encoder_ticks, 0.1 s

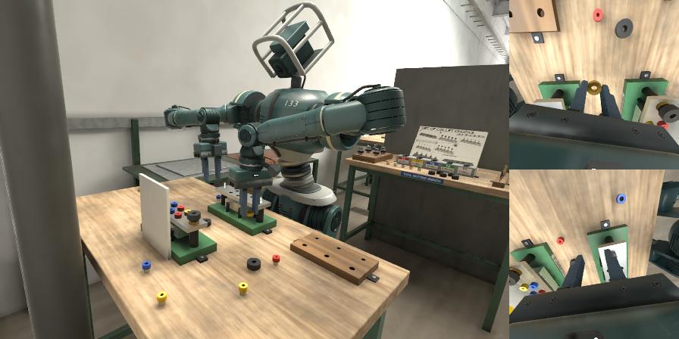R joints 79 47 -81 135 -94 89 -3, 307 -118 131, 0 12 -99, -100 0 0, 38. L joints 102 42 -110 122 -89 75 -26, 366 141 105, 0 0 -100, 97 -26 0, 25. Torso joints 432. Base. Camera 854 651 402, -68 -69 -25, -72 69 5
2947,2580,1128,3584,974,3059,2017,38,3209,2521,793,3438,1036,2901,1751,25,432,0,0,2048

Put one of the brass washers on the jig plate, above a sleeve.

2934,2693,1137,3566,982,3053,1886,38,3236,2483,833,3525,1070,2923,1870,0,432,0,0,2048
